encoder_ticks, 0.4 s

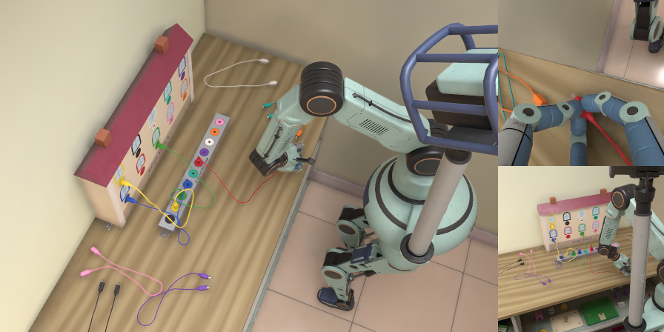R joints -18 45 116 -44 53 -10, 320 -26 823, -25 -63 -73, 27 68 -68, 3, tips 0 -6 142, 11 2 145, -11 3 145. Torso joints 288. Base. Camera 181 937 2420, 15 -47 -87, -93 -37 4
1847,2559,3371,1546,2648,1931,3,0,-6,142,11,2,145,-11,3,145,288,0,0,2048

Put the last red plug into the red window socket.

1846,2535,3379,1554,2660,1918,14,0,7,134,-17,-9,124,17,-8,123,288,0,0,2048
